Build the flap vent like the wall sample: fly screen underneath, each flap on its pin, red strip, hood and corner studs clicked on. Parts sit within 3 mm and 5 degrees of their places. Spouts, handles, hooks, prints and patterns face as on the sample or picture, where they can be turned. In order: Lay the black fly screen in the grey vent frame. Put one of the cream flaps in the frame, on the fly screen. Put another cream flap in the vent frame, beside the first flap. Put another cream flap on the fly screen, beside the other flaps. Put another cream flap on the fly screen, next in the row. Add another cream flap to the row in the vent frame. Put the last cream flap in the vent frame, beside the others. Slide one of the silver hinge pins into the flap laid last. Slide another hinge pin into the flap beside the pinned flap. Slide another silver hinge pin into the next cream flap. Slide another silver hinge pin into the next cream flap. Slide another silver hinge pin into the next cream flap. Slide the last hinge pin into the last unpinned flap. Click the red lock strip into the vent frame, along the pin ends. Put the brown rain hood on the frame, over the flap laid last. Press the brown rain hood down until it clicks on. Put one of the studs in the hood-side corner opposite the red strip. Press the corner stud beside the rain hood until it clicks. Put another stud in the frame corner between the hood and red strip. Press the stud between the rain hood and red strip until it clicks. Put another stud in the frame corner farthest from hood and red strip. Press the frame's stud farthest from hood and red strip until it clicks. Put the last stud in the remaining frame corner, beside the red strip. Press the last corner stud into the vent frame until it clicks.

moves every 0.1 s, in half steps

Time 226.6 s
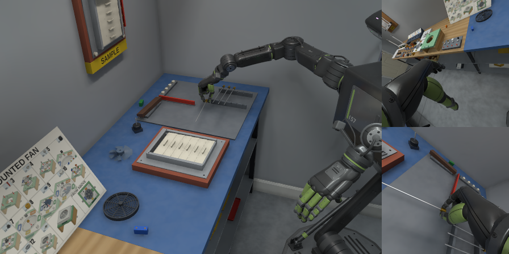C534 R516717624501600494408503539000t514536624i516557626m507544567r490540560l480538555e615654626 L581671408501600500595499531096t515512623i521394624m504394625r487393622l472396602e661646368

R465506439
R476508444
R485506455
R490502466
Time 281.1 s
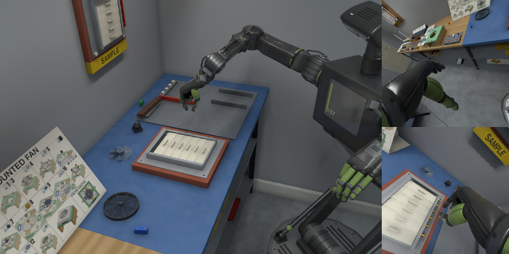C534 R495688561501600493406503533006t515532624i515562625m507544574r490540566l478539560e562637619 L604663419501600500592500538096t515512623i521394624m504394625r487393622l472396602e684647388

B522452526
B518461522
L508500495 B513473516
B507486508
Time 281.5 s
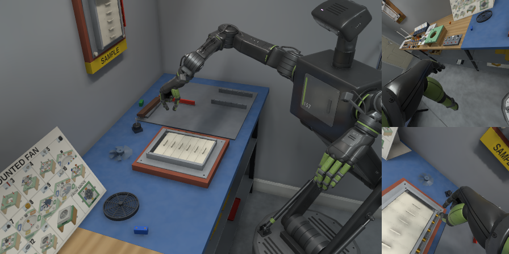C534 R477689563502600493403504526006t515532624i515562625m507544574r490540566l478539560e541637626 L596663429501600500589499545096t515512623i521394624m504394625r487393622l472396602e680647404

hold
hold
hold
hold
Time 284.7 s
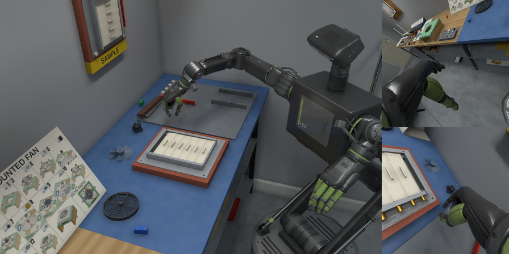C534 R479712591498600501402498479007t515531624i515562625m507544574r490540566l479539560e558673644 L596686429500600500589499545096t515512623i521394624m504394625r487393622l472396602e679670405

R505504607509448506500
R505504607510448508500e556544523
R505506607508446509500
R505506607505446508500
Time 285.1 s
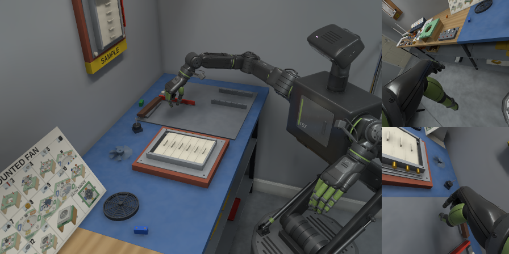C534 R479713615491599504418495443007t515531624i515562625m507544574r490540566l479539560e571682650 L596686429500600500589500545096t515512623i521394624m504394625r487393622l472396602e679670405

R504506609507448510500
R506506608505448511500
R505504607504448509500
R503508600504448509500
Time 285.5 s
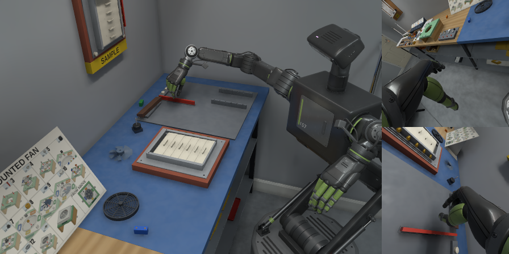C534 R480715638482598501446491417007t515531624i515562625m507544574r490540566l479539560e572683650 L596686429500600500589500545096t515512623i521394624m504394625r487393622l472396602e679670405

R503514589504454509500
R503522563502468506500
R501528535502482503500
R501520516
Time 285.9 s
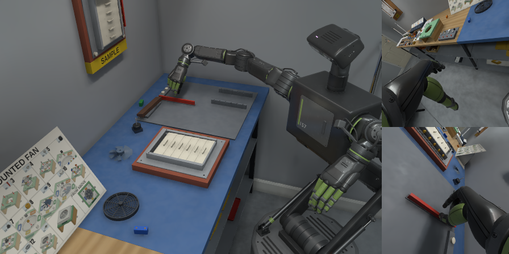C534 R480720650478597497465489407007t515531624i515562625m507544574r490540566l479539560e564677647 L596686429501600500589500545096t515512623i521394624m504394625r487393622l472396602e679670405

R501506504503498501500
hold
R499498498500500500500
hold
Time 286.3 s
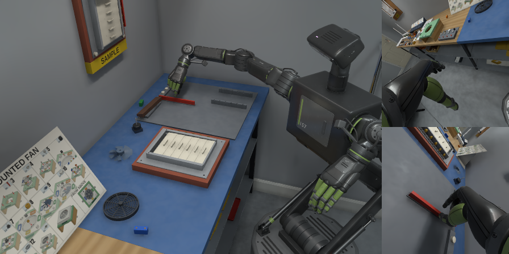C534 R480720651477597497465490407007t515531624i515562625m507544574r490540566l479539560e564677647 L596686429501600500589500545096t515512623i521394624m504394625r487393622l472396602e679670405

hold
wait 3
R499498496
hold
hold
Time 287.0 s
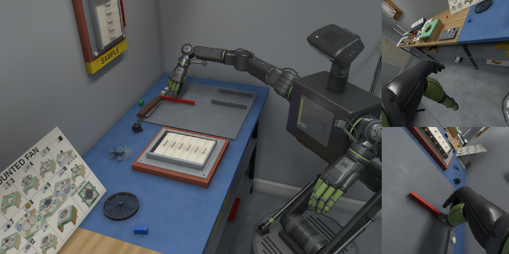C534 R480720650478597497465490407007t515531624i515562625m507544574r490540566l479539560e564677647 L596686429501600500589500545096t515512623i521394624m504394625r487393622l472396602e679670405

hold
R499506498
R498516497
R495522496
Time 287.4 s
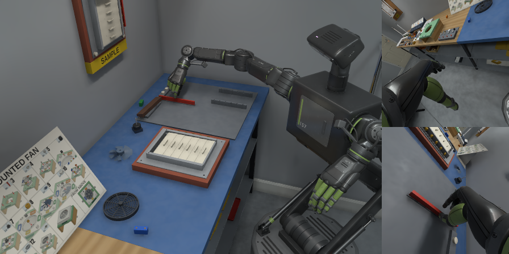C534 R480723650478597497465489407007t515531624i515562625m507544574r490540566l479539560e563677647 L596686429501600500589500545096t515512623i521394624m504394625r487393622l472396602e679670405

R495522496
R498518497
R501512497
R501506497
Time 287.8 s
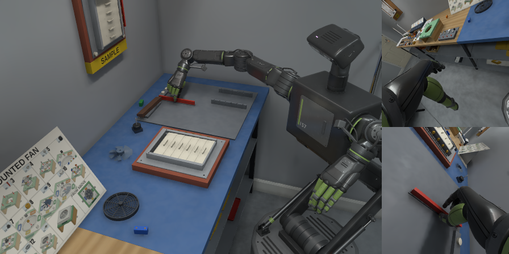C534 R479727650478597497465490407007t515531624i515562625m507544574r490540566l479539560e563677646 L596686429501600500589500545096t515512623i521394624m504394625r487393622l472396602e679670405

R499502498
R499500498
hold
R502498499
hold
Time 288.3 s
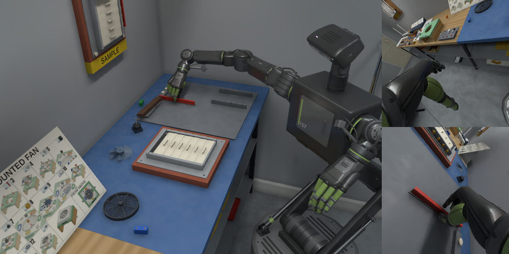C534 R479727650478597497465490407007t515531624i515562625m507544574r490540566l479539560e563676646 L596686429501600500589500545096t515512623i521394624m504394625r487393622l472396602e679670405

Rt500505500i501495500
hold
Ri501495500
Rt500504500i500495500
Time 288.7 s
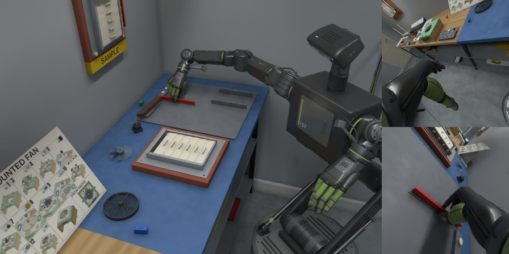C534 R479727650478597497465489407000t515535624i516558625m507544574r490540566l479539560e563677646 L596686429501600500589500545096t515512623i521394624m504394625r487393622l472396602e679670405

Rt500504500i500495500
Rt500502499i500497499
Rt501507497i502493497m500500498r500500498l500500498
Rt501513495i502488495m500500497r500500497l501500497
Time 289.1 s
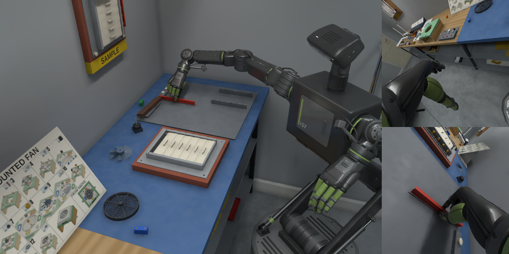C534 R479727650478597497465489407000t515536624i516555626m507544574r490540566l478539559e563677646 L596686429501600500589500545096t515512623i521394624m504394625r487393622l472396602e679670405

Rt501514495i502487495m500500497
Rm500500497r500500497l501501497
Rm500500497r500500497
Rm500500497l500500498
Rm500500497r500500497l500500498
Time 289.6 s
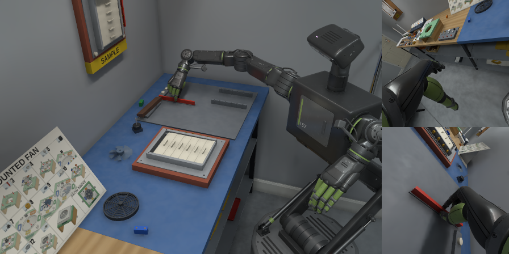C534 R479727650478597497465490407000t515537624i516555625m507544568r490540561l479540555e563677646 L596686429501600500589500545096t515512623i521394624m504394625r487393622l472396602e679670405

Rl501498499
Rm500500498
hold
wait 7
R501480497
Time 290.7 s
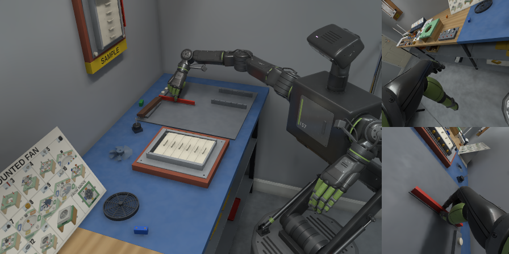C534 R479727650478597498465490407000t515537624i516555625m507544566r491540559l480538554e563677646 L596686429501600500589500545096t515512623i521394624m504394625r487393622l472396602e679670405

R500462493
R506448472
R510444450
R518458429498500501500
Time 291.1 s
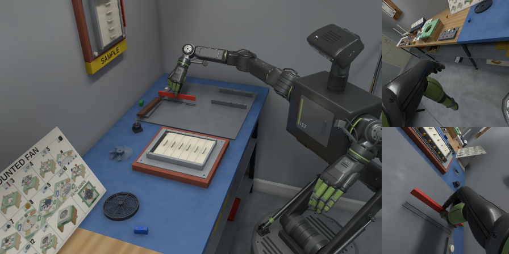C534 R480718645477597498465490407000t515537624i516555625m507544566r491540559l480538554e567679648 L596686429501600500589500545096t515512623i521394624m504394625r487393622l472396602e679670405

R520478410497500502500
R522488402497500502500e538530511
R523490399497498502500e529524507
R523490399497498502500e525518505
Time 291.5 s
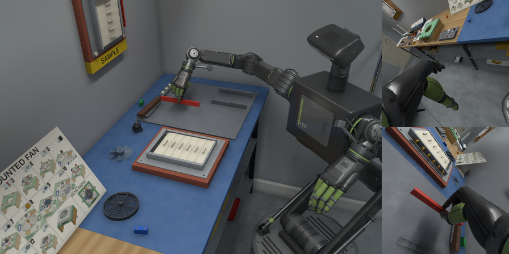C534 R486714622476597496466487407000t515537624i516555625m507544566r491540559l480538554e575684651 L596686429501600500589499545096t515512623i521394624m504394625r487393622l472396602e679670405

R523490399497500502500e517512503
R523490399495500503500
R524492401
R522490402497498502500
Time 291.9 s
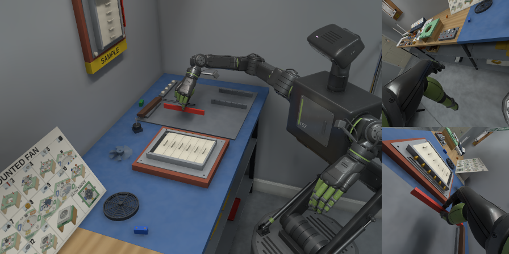C534 R490713603474596494466485407000t515537624i516555625m507544566r491540559l480538554e577686652 L596686429501600500589500545096t515512623i521394624m504394625r487393622l472396602e679670405

R521488400497498502500
R521490400497500502500
R522492402497500502500e480492494
R523496406495500503500
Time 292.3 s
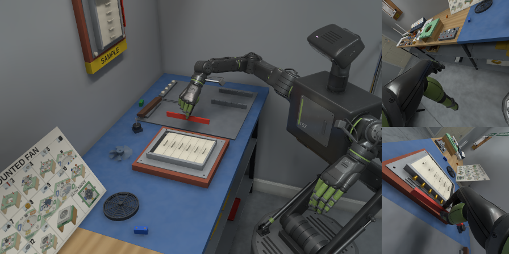C534 R496711579472596492466482407000t515537624i516555625m507544566r491540559l480538554e574683651 L596686429501600500589500545096t515512623i521394624m504394625r487393622l472396602e679670405

R519502416
R513516444
R506524470
R504516488
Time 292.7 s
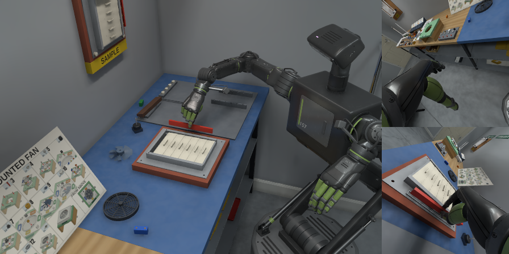C534 R498714568472595491466481408000t515537624i516555625m507544566r491540559l480538554e570680649 L596686429501600500589500545096t515512623i521394624m504394625r487393622l472396602e679670405

R501506497
R500500500498500501500
hold
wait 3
R498500501
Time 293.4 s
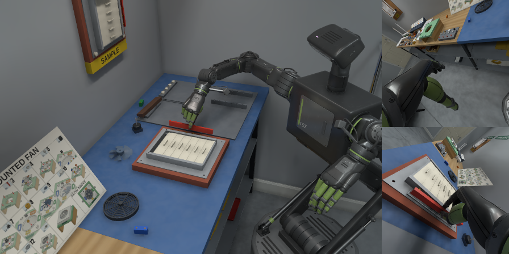C534 R499715568471595490467480408000t515537624i516555625m507544566r491540559l480538554e570680650 L596686429500600500589500545096t515512623i521394624m504394625r487393622l472396602e679670405

hold
R498500501
hold
hold
hold
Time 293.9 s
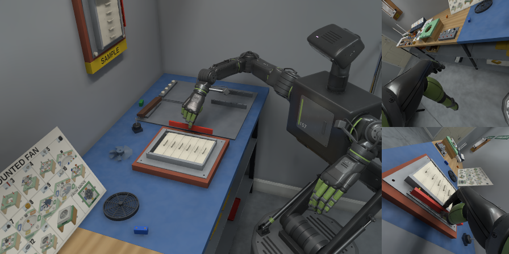C534 R498715569471595490466480408000t515537624i516555625m507544566r491540559l480538554e570680650 L596686429500600500589500545096t515512623i521394624m504394625r487393622l472396602e679670405

R499504498493504500500
R499508498487506502500
R500514500491504501500
R500514500
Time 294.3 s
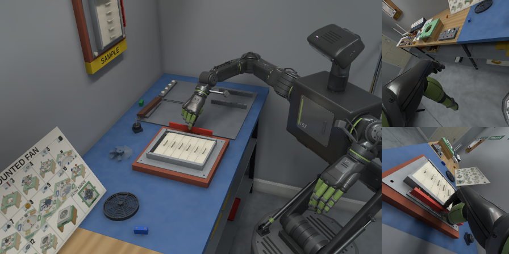C534 R498717568470594485464475410000t515537624i516555625m507544566r491540559l480538554e572681650 L596686429500600500589500545096t515512623i521394624m504394625r487393622l472396602e679670405

R499512498
R498508497
hold
R497500495
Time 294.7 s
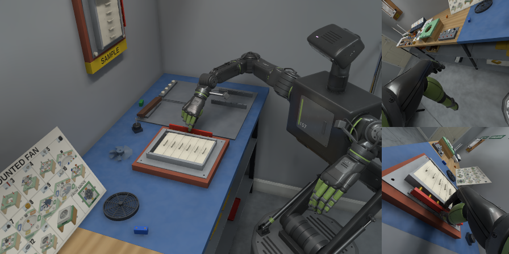C534 R498719568470594485464475410000t515537624i516555625m507544566r491540559l480538554e572681650 L596686429500600500589500545096t515512623i521394624m504394625r487393622l472396602e679670405

hold
R499498496
hold
R499498498
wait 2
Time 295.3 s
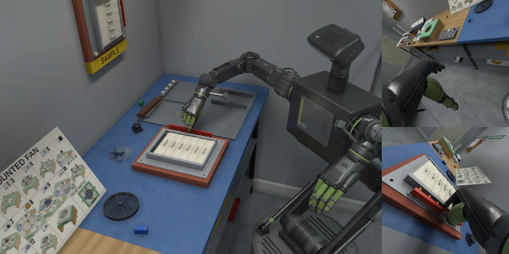C534 R498719567470594485464475410000t515537624i516555625m507544566r491540559l480538554e571681650 L596686429500600500589500545096t515512623i521394624m504394625r487393622l472396602e679670405

R499502498497502499500
R499504498
R502504499
R503502498503500498500
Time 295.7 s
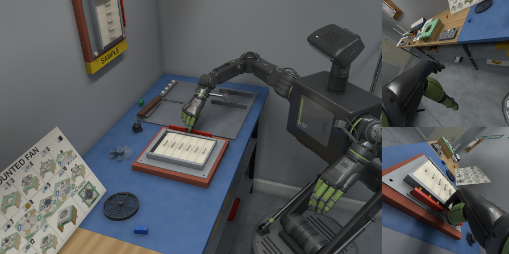C534 R498719567470594484463474411000t515537624i516555625m507544566r491540559l480538554e572681650 L596686429500600500589500545096t515512623i521394624m504394625r487393622l472396602e679670405

R501502497507500496500
R498502497510500493500
R498502497509500492500
R498500497508500495500
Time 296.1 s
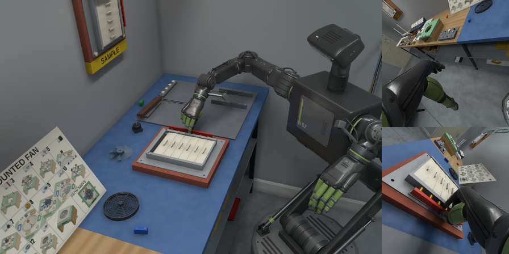C534 R498720567475596490462481410000t515537624i516555625m507544566r491540559l480538554e568679649 L596686429500600500589500545096t515512623i521394624m504394625r487393622l472396602e679670405

R498500497505500497500
hold
hold
R500498500
Rt501504499i501495498m499500508r499500507l499501505
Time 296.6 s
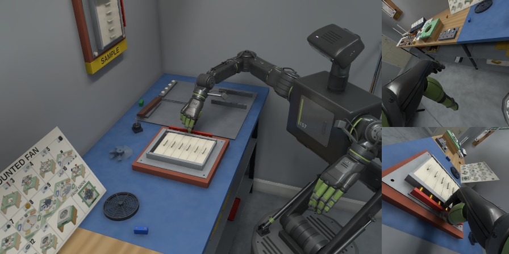C534 R498720567476597492462483409000t515537624i516555625m507544566r491540559l480538554e567678648 L596686429500600500589500545096t515512623i521394624m504394625r487393622l472396602e679670405

R500504500t502519493i503481492m500499506r499501505l499502504
R499510498t504532485i506469483m500500501r500501501l500502501
R499514498t505536481i505465478m500500497r500500497l501501497
R502520499i501465478m500500497r500500497
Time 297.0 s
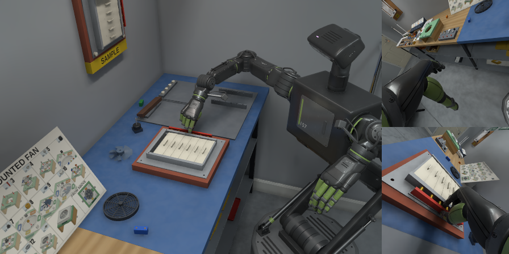C534 R498721567476597492462483409000t513539623i517554625m506544569r490540561l479540556e567678648 L597686429500600500589500545096t515512623i521394624m504394625r487393622l472396602e679670405

R500524500m500500497r500500497l501501498
R498530501t508534481i507465478m500500497r500501497l500501498
R497534502t507534481m500500497l500500498
R496538501t507534482m500500497r500501497l500500498
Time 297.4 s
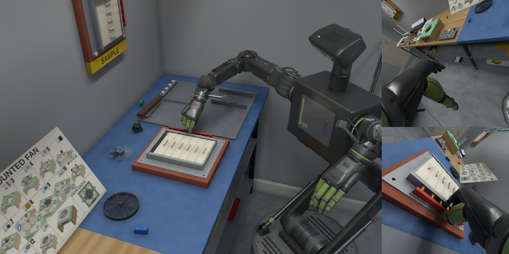C534 R498722567474596491462481409000t512539623i517554625m506544566r490541558l479540553e567678649 L597686429500600500589500545096t515512623i521394624m504394625r487393622l472396602e679670405

R496540501
R497540502
R497536502m500501498r499501499l500501499
R496528501
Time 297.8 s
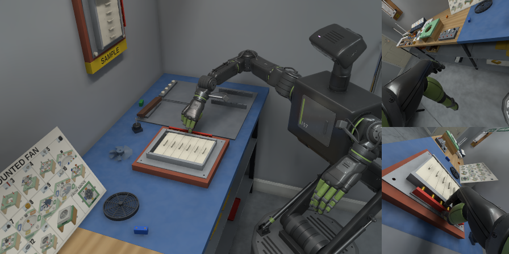C534 R498722567474596491462481410000t512539623i516554625m506544563r490542556l478541552e567678649 L597686429500600500589500545096t515512623i521394624m504394625r487393622l472396602e678670405

R496518501
R497508502
R497500502
R496494501
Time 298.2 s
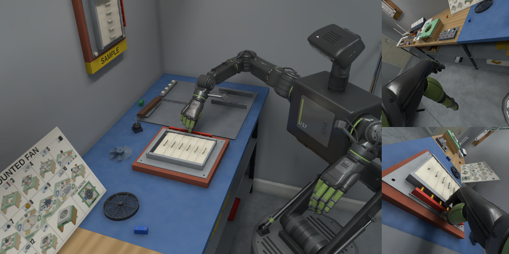C534 R498721567476597492462483409000t513538623i517554625m506545563r490542556l478541551e567678648 L596686429501600500589499545096t515512623i521394624m504394625r487393622l472396602e678670405

R497494499
hold
hold
R500498500500500500500
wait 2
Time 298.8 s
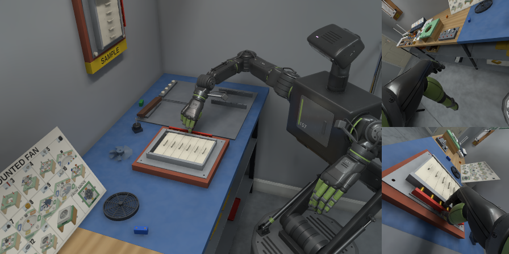C534 R498721567477597492461483409000t513539623i517554625m506545563r490542556l478541551e567678648 L596686429500600500589500545096t515512623i521394624m504394625r487393622l472396602e679670405

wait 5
Rt506533483i507467480
Rt503517494i503483493
R497496499t500499500i500501500
R497494499t500498500i499502500
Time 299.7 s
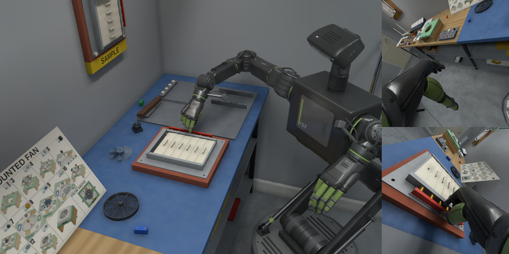C534 R498721567476597492461483409000t513538623i518555626m506545563r489542556l478541551e567678648 L596686429501600500589500545096t515512623i521394624m504394625r487393622l472396602e679670405

Rt500498500i499502500
R498490501t499499499i499501499
R500482500
R500480500
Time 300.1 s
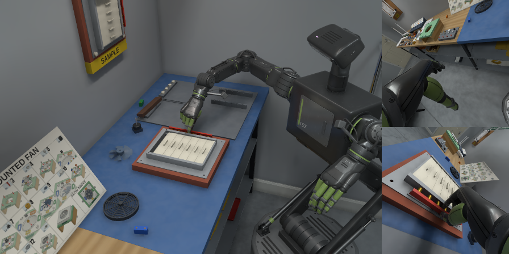C534 R497720567476597492462483409001t513535623i517557625m506545563r490542556l478541551e567678648 L596686429501600500589500545096t515512623i521394624m504394625r487393622l472396602e679670405

R502480499t501500500i500501500m500500502r500499502l500500502
Rt502499501i500502501m500499505
R499496498m500499504r500499506l501498505
Rt501499501m500499507r500499504l500499503
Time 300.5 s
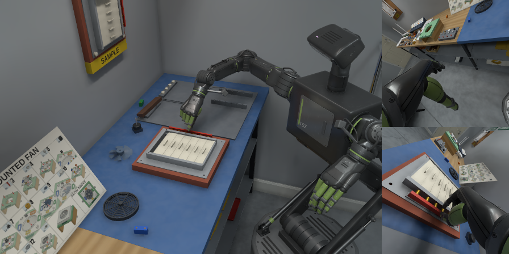C534 R498716567476597492462483409002t514534623i516559626m507544567r490541559l478541554e567678648 L596686429500600500589500545096t515512623i521394624m504394625r487393622l472396602e679670405

Rt501500501i499500500m500500504l501498505
R500496500t501493501i499507500m500501504r500500502
R500482500t501482501i499518500m500500502
R496468505500504500500t500483500m500500502r500500502
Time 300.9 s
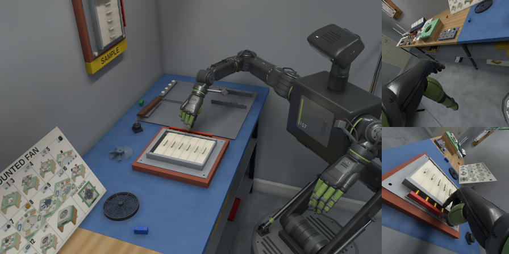C534 R498715567476597492462483409013t515527625i515567626m507544572r490541563l479539559e567678648 L596686429501600500589500545096t515512623i521394624m504394625r487393622l472396602e679670405

R481462522501516497500m500500502r500500502l500500501
R462466544503532493500r500500502
R448482563506544491500r500500502
R440498573505552490500m500500501
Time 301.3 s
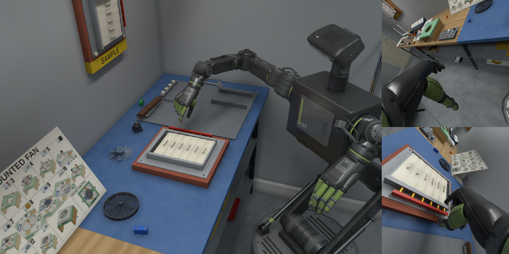C534 R491709576480598499443487419029t515516624i515577626m507544574r490540565l478539560e566677648 L596686429500600500589500545096t515512623i521394624m504394625r487393622l472396602e679670405

R438506576504554488500
R438506576504554488500
R438506576502556489500
R436506578501556490500
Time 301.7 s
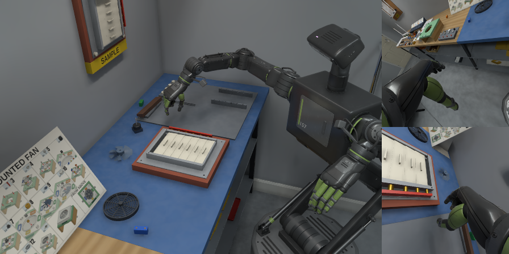C534 R477710593490599507414495449030t515516624i515577626m507544574r490540566l478539560e563675646 L596686429500600500589500545096t515512623i521394624m504394625r487393622l472396602e679670405

R436508578500554488500
R436508578498554489500
R436506578498556489500
R437506579496556491500e458476468
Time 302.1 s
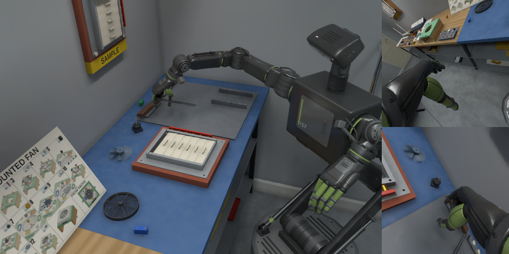C534 R464712611502600506401503489030t515516624i515577626m507544574r490540566l478539560e555671642 L596686429500600500589500545096t515512623i521394624m504394625r487393622l472396602e679670405

R437506579495554492500e454470463
R437506579495554492500e449472455
R442510576495552492500
R449518564494546494500
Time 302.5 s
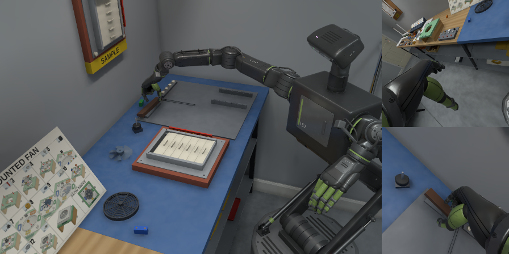C534 R451714627511599498405512528030t515516624i515577626m507544574r490540566l478539560e544666632 L596686429501600500589500545096t515512623i521394624m504394625r487393622l472396602e679670405

R465524545496532498500
R481526522499516498500
R493516507
R498504501
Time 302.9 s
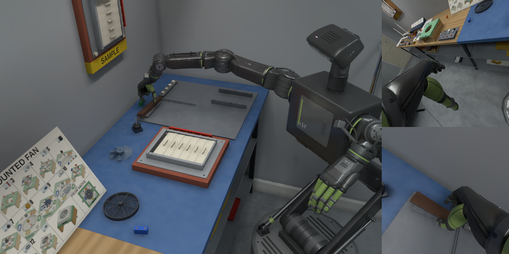C534 R446720634513599493411515542030t515516624i515577626m507544574r490540566l478539560e538667625 L596686429501600500589499545096t515512623i521394624m504394625r487393622l472396602e679670405

R502498499501500502500
hold
hold
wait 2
R501496497
